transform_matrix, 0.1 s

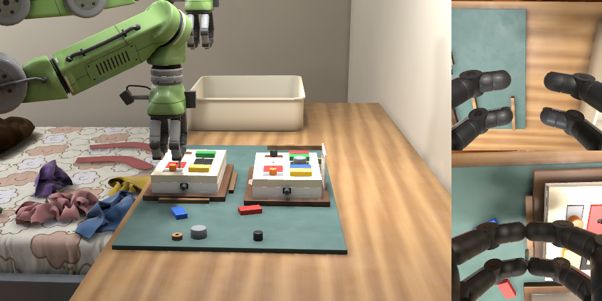R 447 -55 96, 0 -1 -100, 5 100 -1, 0, tips 18 -7 130, 18 6 130, -18 8 130, -18 -8 130. L 474 385 259, 0 0 -100, 6 100 0, 26, tips 18 21 131, 18 -21 131, -18 -20 130, -18 21 131. Base. Camera 610 -1187 430, -5 96 -27, 100 4 -2
right matrix: -0.999 0.045 -0.003 0.447 0.045 0.999 -0.010 -0.055 0.003 -0.010 -1.000 0.096; gripper: 0.000; thumb: 0.018 -0.007 0.130; index: 0.018 0.006 0.130; middle: -0.018 0.008 0.130; ring: -0.018 -0.008 0.130
left matrix: -0.998 0.058 0.004 0.474 0.058 0.998 0.000 0.385 -0.004 0.000 -1.000 0.259; gripper: 0.026; thumb: 0.018 0.021 0.131; index: 0.018 -0.021 0.131; middle: -0.018 -0.020 0.130; ring: -0.018 0.021 0.131
base: 0.000 0.000 0.000

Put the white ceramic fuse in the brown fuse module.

right matrix: -0.999 0.045 -0.004 0.444 0.045 0.999 0.001 -0.001 0.004 0.001 -1.000 0.096; thumb: 0.018 -0.007 0.129; index: 0.018 0.005 0.129; middle: -0.018 0.005 0.128; ring: -0.018 -0.005 0.128
left matrix: -0.998 0.056 0.005 0.474 0.056 0.998 -0.002 0.386 -0.005 -0.001 -1.000 0.259; gripper: 0.027
